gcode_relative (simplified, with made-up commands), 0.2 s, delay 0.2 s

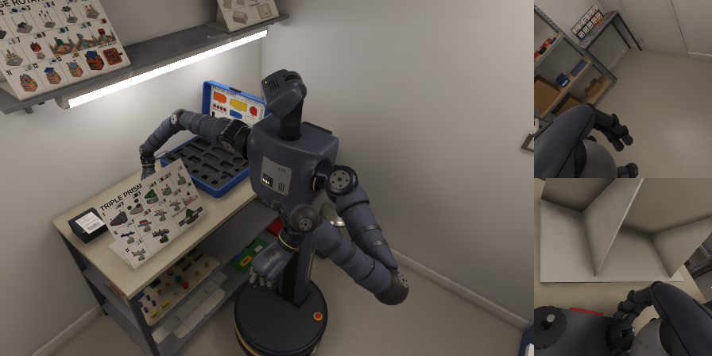R 200 -676 31, 0 0 -100, 67 74 0, 33, tips 8 22 124, 25 68 125, 6 72 125, -10 43 56, -22 42 51. L 436 202 386, 0 0 -100, -94 34 0, 21, tips 15 -29 125, 24 -65 125, 7 -65 125, -10 -41 66, -21 -39 60. Base. Camera 869 522 1192, -62 -46 -64, -61 79 2

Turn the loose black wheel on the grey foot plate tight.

T1 G91 G1 X-0.2 Y0.4 Z0.2 A0.0 B0.0 C0.0 S48.1
T1 M100 (thumb) 2.6 -5.6 0.0
T1 M100 (index) -0.5 5.9 0.0
T1 M100 (middle) 0.1 3.2 0.0
T1 M100 (ring) 0.2 -1.2 2.5
T1 M100 (little) -0.1 -1.0 1.5
T2 G91 G1 X0.0 Y0.0 Z0.0 A0.0 B0.0 C0.0 S21.5
